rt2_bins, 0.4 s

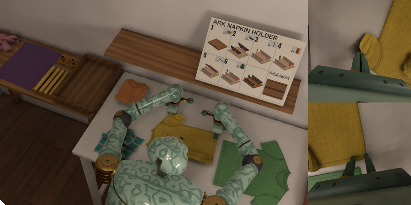R 642 -123 26, 2 0 -100, 99 11 2, 28. L 679 126 40, 17 0 -99, -98 -10 -17, 3. Base. Camera -483 -244 1648, 57 24 -78, 40 -92 1

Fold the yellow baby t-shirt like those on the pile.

0 129 128 116 128 130 128 190 128 128 128 128 128 128 254 128 128 128
